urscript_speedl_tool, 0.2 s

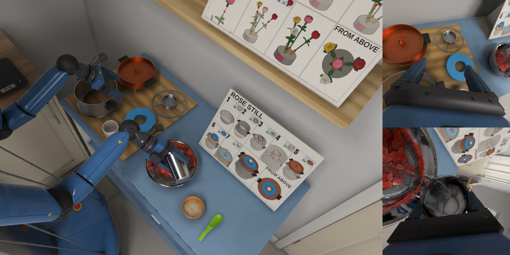R 14 911 433, 80 50 -33, 56 -82 13, 73. L -249 862 762, 65 72 23, 34 0 -94, 94. Base. Camera 1050, 5 83 55, 100 -6 0

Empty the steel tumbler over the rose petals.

speedl(in_tool([0.005, 0.019, -0.016, -0.30, -0.31, -0.34]), a=5) # right
rq_move(82) # right
speedl(in_tool([0.000, 0.000, 0.000, 0.00, 0.00, 0.00]), a=5) # left
rq_move(0) # left
set_base([0.000, 0.000, 0.00])
